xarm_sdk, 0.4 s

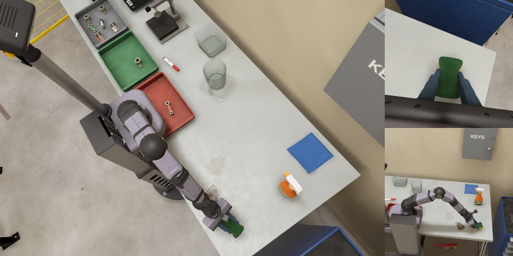R 140 -602 35, 15 -53 -84, -96 -27 0, 42. Camera 169 -590 1292, 6 36 -93, 82 -55 -16
arm.set_servo_cartesian([140.3, -601.6, 34.7, 180.0, -33.0, -74.3])
arm.set_gripper_position(279)

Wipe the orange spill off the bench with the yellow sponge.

arm.set_servo_cartesian([140.3, -601.5, 22.9, 180.0, -33.0, -74.3])
arm.set_gripper_position(545)
